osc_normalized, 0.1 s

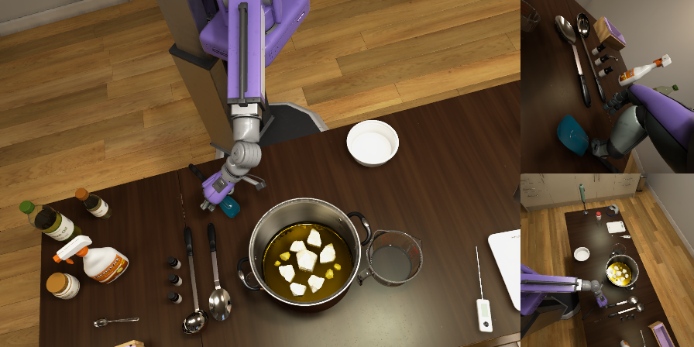R 205 -508 88, -29 3 -96, -27 -96 5, 55, tips 15 12 122, 24 83 123, 6 82 123, -8 31 78, -18 32 70. Camera 766 -802 1328, -35 31 -88, 83 54 -14

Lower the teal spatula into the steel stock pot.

[-0.009, 0.011, -0.031, 0.000, 0.000, 0.000, -0.20, 0.000, 0.000, 0.000, 0.000, 0.000, 0.000, 0.000, 0.000, 0.000, 0.000, 0.000, 0.000, 0.000, 0.000, 0.000]
